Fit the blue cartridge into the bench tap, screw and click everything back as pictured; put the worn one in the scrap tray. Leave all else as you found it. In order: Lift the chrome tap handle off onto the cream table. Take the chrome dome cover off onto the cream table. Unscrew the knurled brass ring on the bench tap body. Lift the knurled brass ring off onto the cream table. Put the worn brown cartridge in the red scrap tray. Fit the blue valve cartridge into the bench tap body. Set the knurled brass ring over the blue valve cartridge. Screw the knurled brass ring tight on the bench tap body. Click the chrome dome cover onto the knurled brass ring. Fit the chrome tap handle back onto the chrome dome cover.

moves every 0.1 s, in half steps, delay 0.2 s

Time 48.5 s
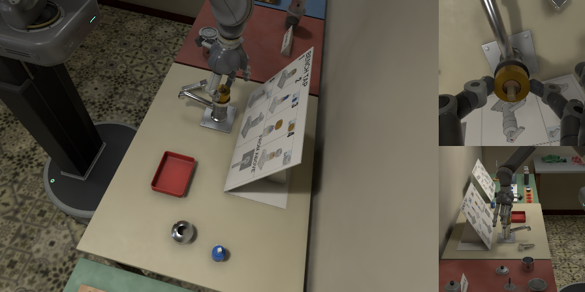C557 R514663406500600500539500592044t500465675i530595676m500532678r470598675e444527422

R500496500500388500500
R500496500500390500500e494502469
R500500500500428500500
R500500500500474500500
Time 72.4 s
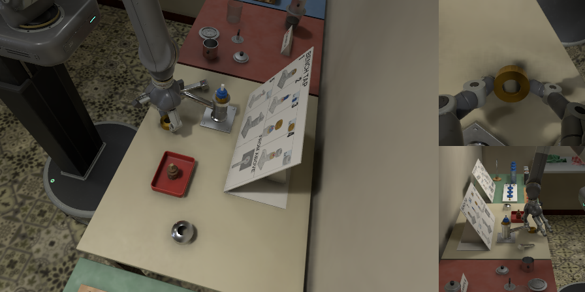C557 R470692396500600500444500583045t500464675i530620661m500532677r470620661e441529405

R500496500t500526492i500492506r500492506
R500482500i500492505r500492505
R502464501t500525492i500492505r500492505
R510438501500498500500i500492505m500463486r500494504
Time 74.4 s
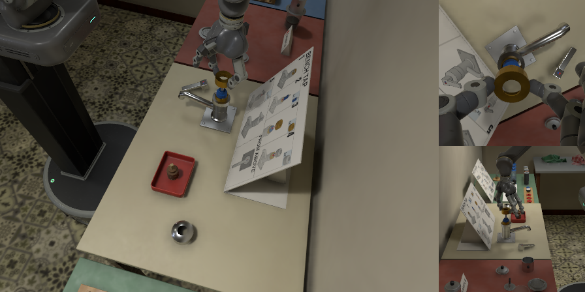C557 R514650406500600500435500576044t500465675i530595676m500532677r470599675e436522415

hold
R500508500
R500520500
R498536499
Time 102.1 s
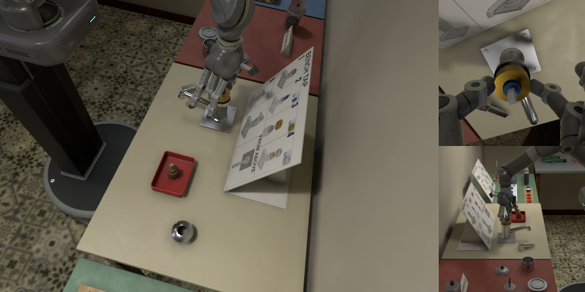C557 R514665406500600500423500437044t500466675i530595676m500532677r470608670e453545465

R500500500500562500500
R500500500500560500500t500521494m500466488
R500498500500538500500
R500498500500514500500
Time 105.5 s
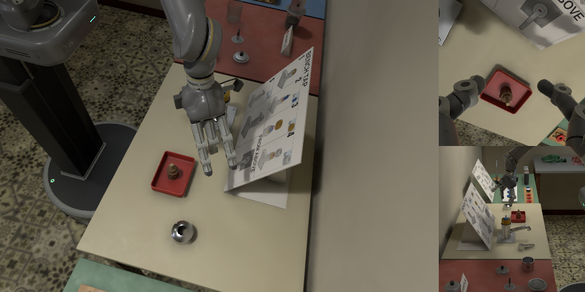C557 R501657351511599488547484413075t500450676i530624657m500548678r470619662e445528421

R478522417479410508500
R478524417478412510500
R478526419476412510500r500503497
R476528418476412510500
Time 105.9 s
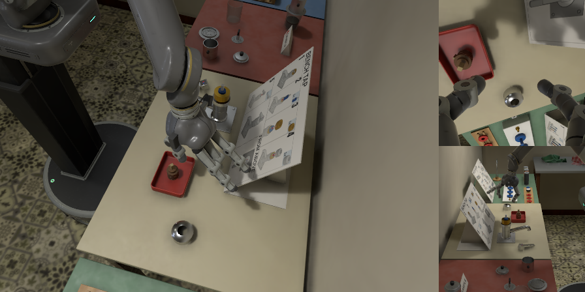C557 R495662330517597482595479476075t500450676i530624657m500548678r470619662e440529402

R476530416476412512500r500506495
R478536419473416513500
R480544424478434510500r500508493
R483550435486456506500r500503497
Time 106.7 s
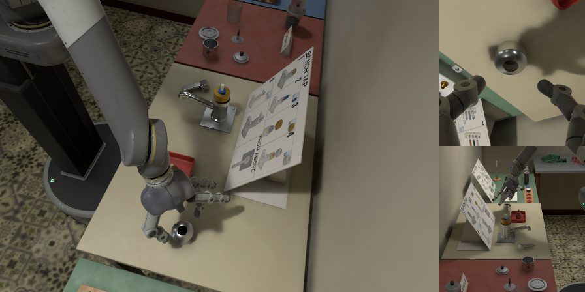C557 R488679302524594476577497564075t500450676i530624657m500548678r470624657e430542371

hold
hold
R499512502
R499526502
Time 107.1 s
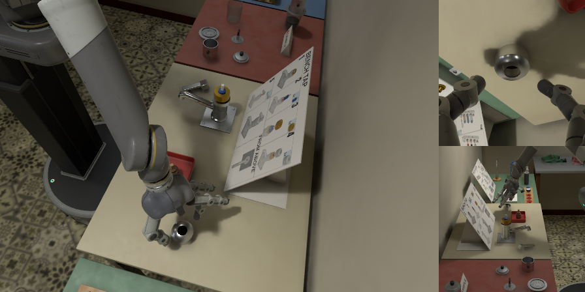C557 R488680302524594475577497564075t500450676i530624657m500548678r470624657e430542371

R500536500
R500538500
R500534500
R500526500
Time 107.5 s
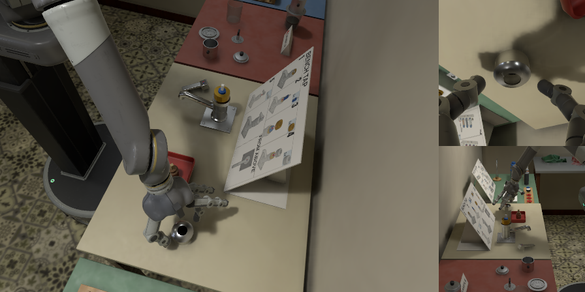C557 R488686302524594475577497563075t500450676i530624657m500548678r470624657e432547369

R500514500
hold
hold
hold
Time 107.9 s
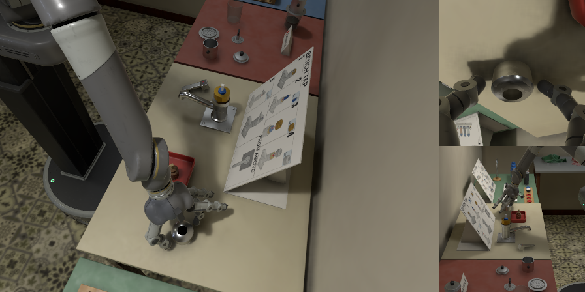C557 R488691302524594475577497563075t500450676i530624657m500548678r470624657e433549367

hold
R499500502t500508500m500492500
R499502502t500512500m500488500
Rt500512500m500488500
Rt500501500m500499500
Rt500508498i500497502m500488497r500497502
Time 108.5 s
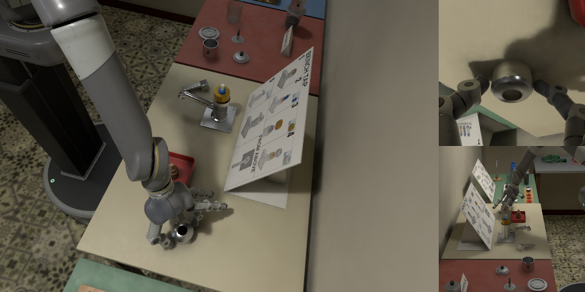C557 R488691302524594475577497563057t500459676i530624657m500538678r470624657e433549367

Rt500518496i500494505m500472492r500493506
Rt500528492i500492506m500459485r500492506
Ri500492506r500492506
Rt500529491i500492506m500460485r500492506
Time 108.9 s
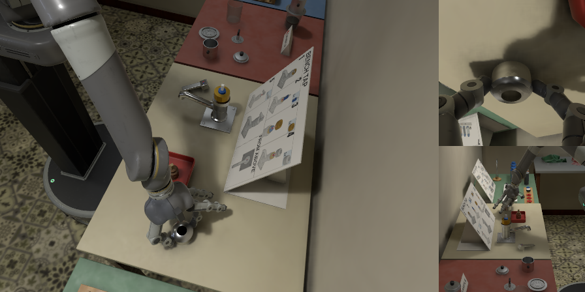C557 R488691302524594475577497563053t500460676i530619661m500536677r470619662e433549367

Ri500492505r500492505
Ri500492505r500492505
R500496500i500492505r500492505
R500480500i500493504r500492505
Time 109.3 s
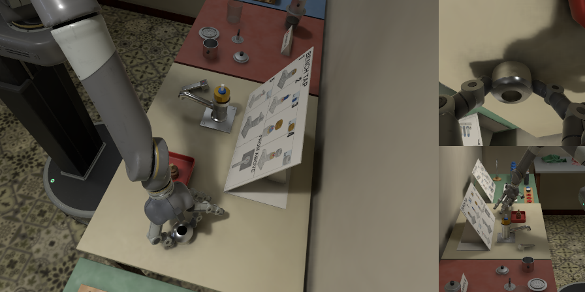C557 R488691302524594475577497563052t500461675i530608669m500536677r470608669e433549367

R501460504i500493504r500492504e498472522
R506438523500498500500i500493504r500492504
R513424543500496500500r500493504
R515424563500492500500i500494503
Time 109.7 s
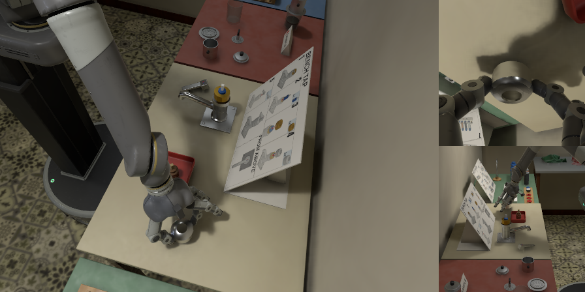C557 R489681305525594475577497564052t500461675i530600674m500536677r470598674e432543372

R518434580501490502500
R522444590501488502500
R523450592502488501500
R523456594502488501500
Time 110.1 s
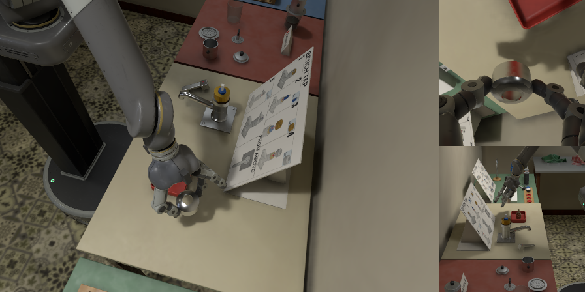C557 R493667323526594477571497570052t500461675i530595676m500536677r470595677e429530385

R523458594499488502500
R524462596499488502500
R526464599502488501500
R524466598502486501500
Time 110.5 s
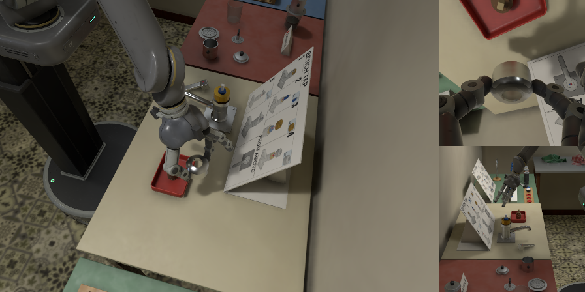C557 R499658345528594479564498577052t500461675i530595676m500536677r470595677e427521399

R524468598502486501500
R526472599502488501500e492480558
R526474599500488500500e492484558
R525476601500488500500
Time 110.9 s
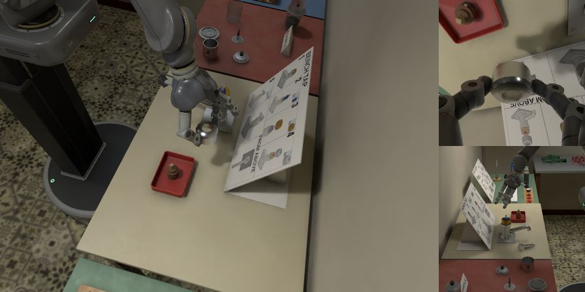C557 R504651367530594483556497583052t500461675i530595676m500536677r470595677e424516412

R523478600500488500500
R525480601500488500500
R525486601500488500500
R526494599502490501500
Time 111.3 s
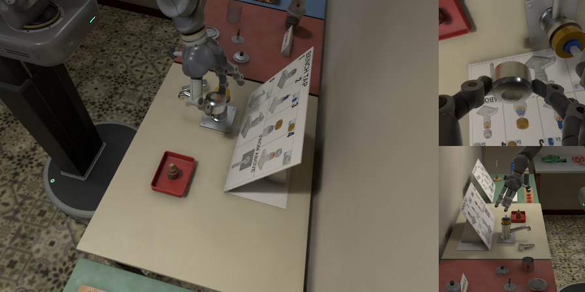C557 R509646387531594485549498587052t500461675i530595676m500536677r470595677e421513423

R523504588502492501500
R515516556
R507524527
R502518509
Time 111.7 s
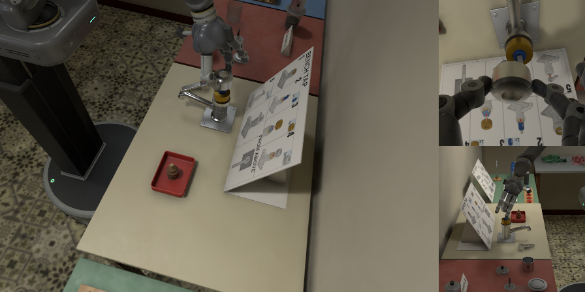C557 R513647405532594487544498590052t500461675i530595676m500536677r470595677e423513429

hold
hold
hold
R499506498
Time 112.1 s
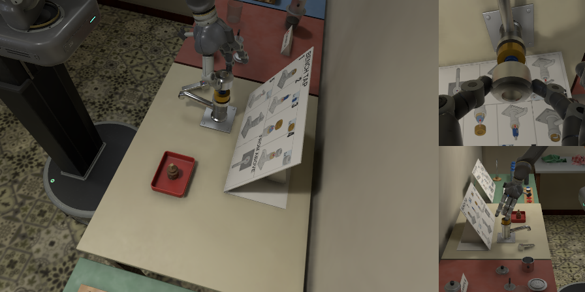C557 R514650406532594487544497590052t500461675i530595676m500536677r470595677e424514430

R500516500
R500532500
R500540500
R500536500
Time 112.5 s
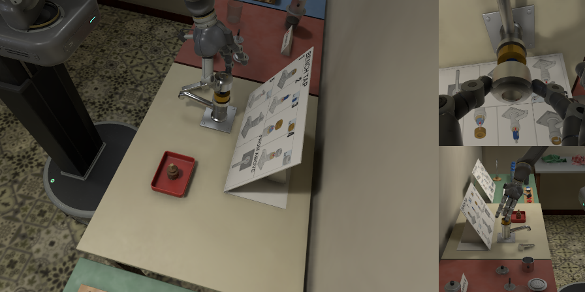C557 R514655406532594487544497590052t500461675i530595676m500536677r470595677e427515429

R500528500
R500522500
R500520500
R500520500
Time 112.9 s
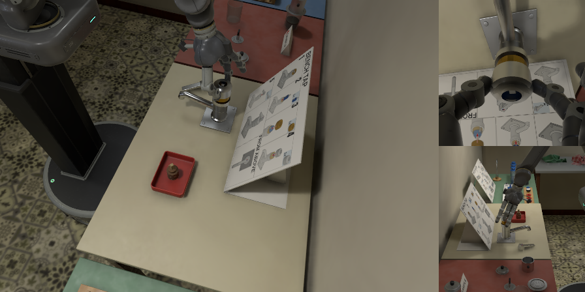C557 R514660406532594487544497590052t500461675i530595676m500536677r470595677e432518429

R498522499
R500520500
R500518500
R498516499
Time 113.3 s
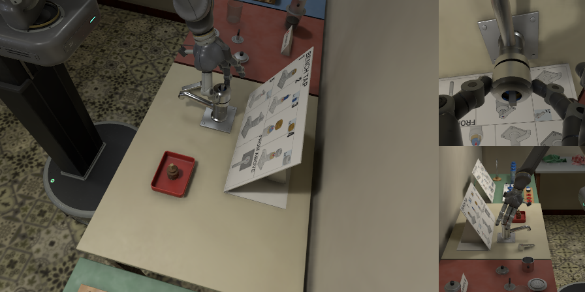C557 R514665406532594487544497590052t500461675i530595676m500536677r470595677e435520429

R498520501
R498522501
hold
hold
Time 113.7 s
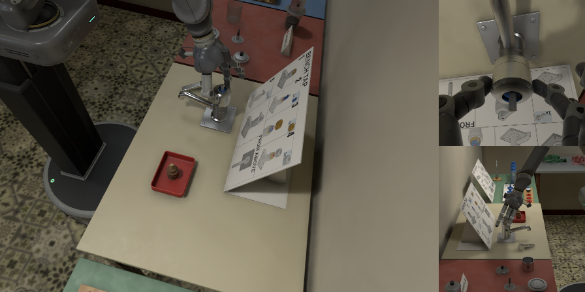C557 R514666406533593487544497590052t500462675i530595676m500537677r470595677e436521429

R500512500t500514497m500478495
R500508500t500499500m500499500
R500502500t500498500m500501500
R500496500t500498500m500502500
Rt500497500m500503500
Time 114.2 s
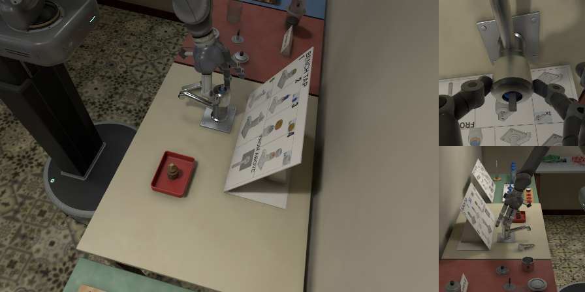C557 R514666406532594487544497590055t500460675i530595676m500538677r470595677e436520429

Rt500492500i500508496m500507500r500509496
Rt500490500i500519490m500508500r500517491
R500496500t500493501i500520488m500506501r500521487
R498480499i500518488r500517488
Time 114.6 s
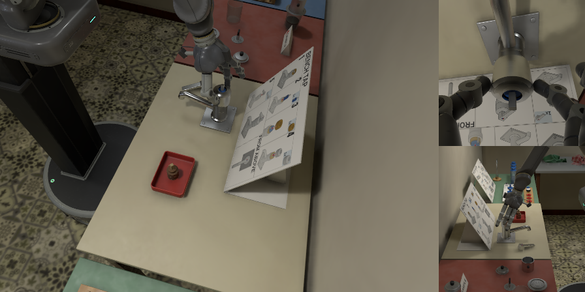C557 R514665406532594487544497590065t500455675i530599674m500543677r470600675e435520429

R498460501i500512491r500513490
R498442501i500508493r500509493
R496436507500498500500t500504500i500505496m500496500r500506495
R489452532500488500500t500512500m500488500
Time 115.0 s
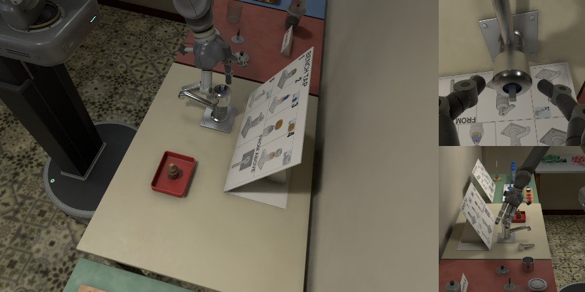C557 R513657406532594487544497590075t500450676i530622659m500548678r470622659e429516429

R477476558502478501500t500512500m500488500
R468502574502468499500t500512500m500489500
R465522579502462494500t500507499i500498501m500490498r500499501
R465540579502460494500t500503500i500499500m500497500r500499500
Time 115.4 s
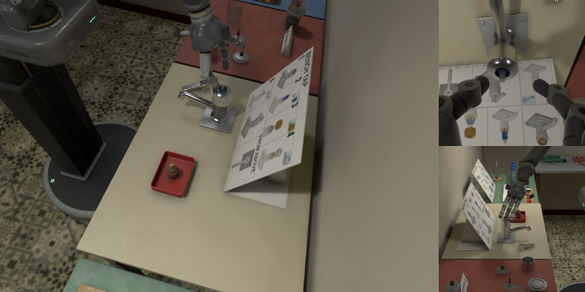C557 R510650415534594492533496594055t500459676i530625657m500537678r470625657e420512429

R468552576502460494500t500506499i500499500m500491498r500499501
R473566565502460492500t500513497i500499501m500481495r500496503
R478576554501460490500t500501500i500503497m500502500r500504496
R483582539501464490500t500497501i500504497m500508502r500503497
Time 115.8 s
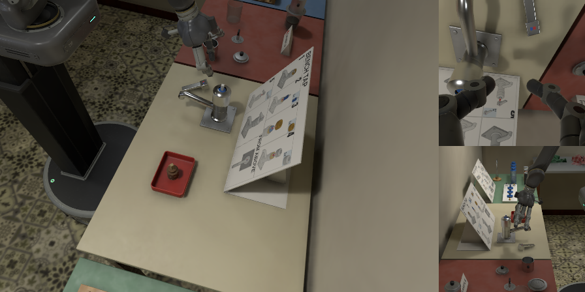C557 R503660433539592503502495600039t500466675i530619662m500528677r470622660e424514426

R488584526503472490500i500505496e577552464
R494568513502484494500e564546473
R498546501i500505496e543534487
R498522499e523518494
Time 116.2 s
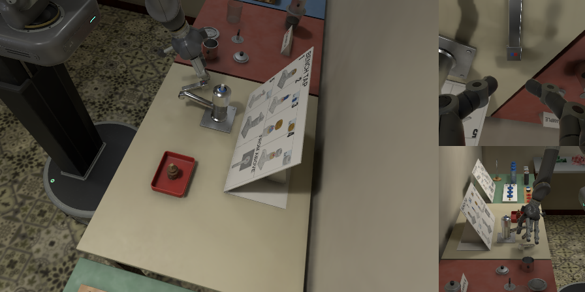C557 R499678441543589514478496597042t500466676i530621660m500531678r470624657e439524421

Re507506498
Ri500502498
hold
R500504500
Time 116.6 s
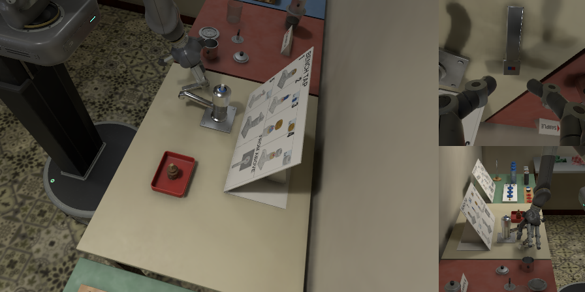C557 R499682441543589514477496597043t500466676i530623659m500532678r470624657e442526421

R500520500
R502536501
R502542501
R500538500
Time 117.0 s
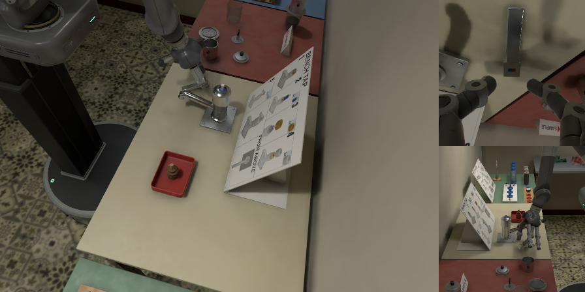C557 R499686441543589514477496597043t500466676i530623659m500532678r470624657e446529421

R498520499
R498506499
hold
hold
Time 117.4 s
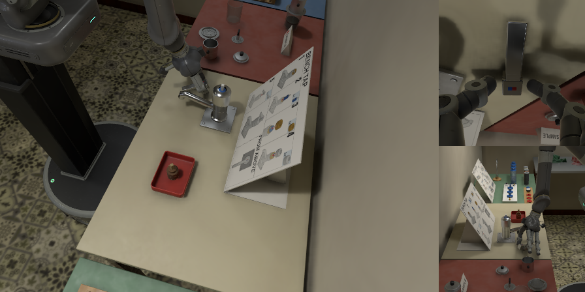C557 R499691441543589514477496597043t500466676i530623659m500532678r470624657e450533421

Rt500504500i500502498m500496500
R500502500t500512500m500488500
Rt500512500
Rt500508500m500493500
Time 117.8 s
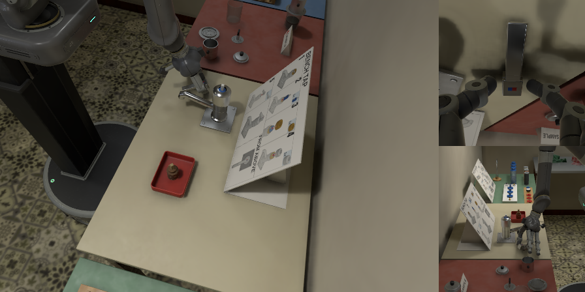C557 R499692441543589514477496597030t500472676i530622659m500525678r470624657e450533421

Rt500506498i500501499m500491497r500498502
Rt500514494i500498502m500477490r500493506
Rt500523490i500495504m500464482
Rt500524489i500492506m500463481r500492506
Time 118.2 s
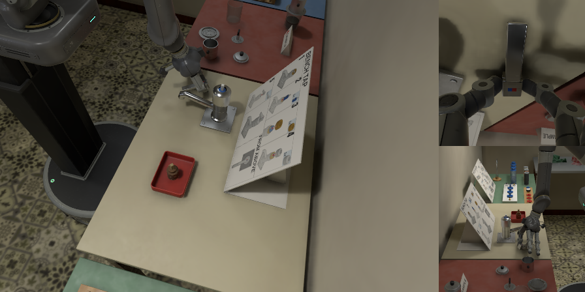C557 R499692441543589514477496597022t500476675i530620661m500522677r470621661e450533421

Rt500525489i500492506m500462481r500492506
R500496500i500495504r500492506
R500480500i500498501r500492505
R501458498500502500500r500492505
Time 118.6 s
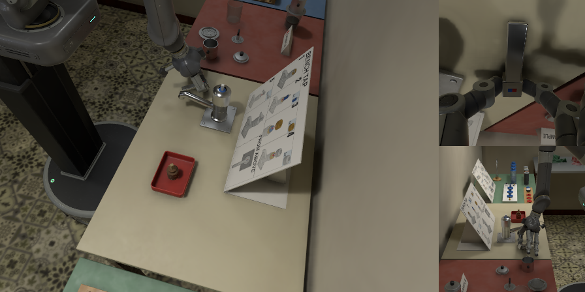C557 R499691441543589514477496597021t500477675i530609670m500521677r470611668e450533421

R503432490502508507500i500499500r500492505
R508412479502516513500i500496502r500492505
R519404462503522518500i500494503r500493504
R525408449502526521500i500493504r500496502
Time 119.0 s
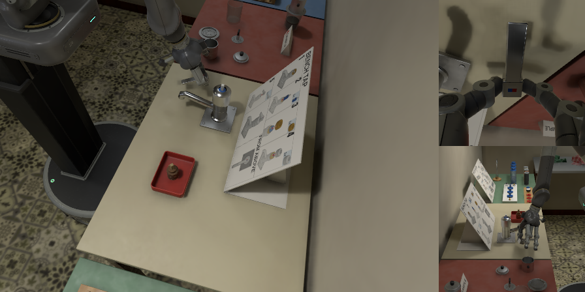C557 R500678439540591512484494599021t500477675i530607671m500521677r470603673e438523420

R530414438502528523500i500494503r500498501
R534422433502530523500i500494503r500498501
R534430425500530523500
R537436421498528522500e503500505
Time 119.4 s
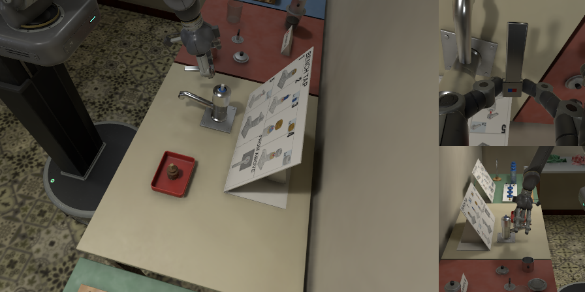C557 R505659426527596506506492599021t500477675i530599675m500521677r470598675e425515417

R535452421499526518500i500497501r500499500
R533470430498520514500
R522496452498512508500
R511516476r500498501
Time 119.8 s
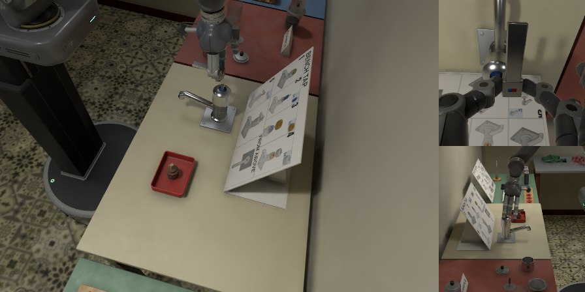C557 R513648409514599502525495597021t500477675i530595676m500521677r470597676e427516416

R502514492
hold
hold
R500500500
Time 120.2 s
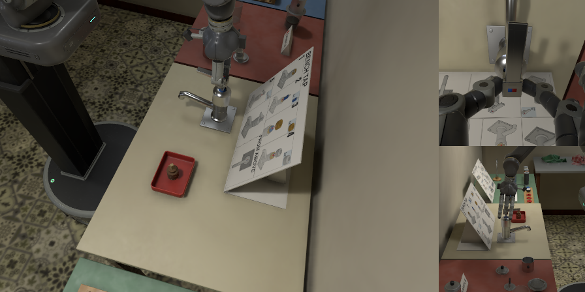C557 R514650406513599501527495596021t500477675i530594676m500521677r470595677e430518415

R500502500499500502500
R500508500
R500514500501500502500
R501520498
